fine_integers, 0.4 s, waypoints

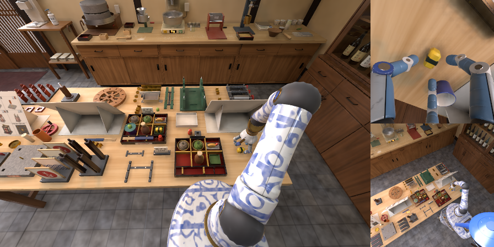R 457 -214 58, -1 -1 -100, 100 9 -1, 57, tips 0 -37 147, 32 19 146, -32 18 147. Base. Camera 17 149 825, 63 -2 -77, -3 -100 0
45671,-21369,5842,-21195,-23178,142,5743,0,-3687,14683,3170,1853,14630,-3169,1823,14674,0,0,0

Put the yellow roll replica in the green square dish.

46265,-21106,3557,-21205,-23215,138,5760,0,-3663,14676,3207,1897,14622,-3163,1881,14667,3,2,0
